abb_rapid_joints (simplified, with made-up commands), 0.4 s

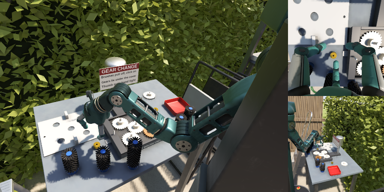R joints -96 24 99 3 -73 159, 52 523 81, 17 22 -96, 39 -91 -14, 64, tips 0 -39 152, 33 19 153, -38 22 153. Torso joints 663. Base. Camera -390 206 624, 79 22 -57, 33 -94 10
MoveAbsJ [-95.7,24.2,98.8,2.6,-73.3,158.8], v10, fine, tool0;
g_MoveTo 64.2;
Set_thumb [0.0,-38.8,152.4];
Set_index [33.3,19.2,152.7];
Set_middle [-38.0,21.9,152.8];
Set_torso [662.5];
Set_base [0.0,0.0,0.0];

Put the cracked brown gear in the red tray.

MoveAbsJ [-85.1,16.3,117.5,12.9,-90.4,155.1], v300, fine, tool0;
g_MoveTo 61.4;
Set_thumb [0.0,-39.2,152.5];
Set_index [33.1,18.7,152.8];
Set_middle [-34.4,19.8,152.8];
Set_base [-0.1,0.0,0.0];
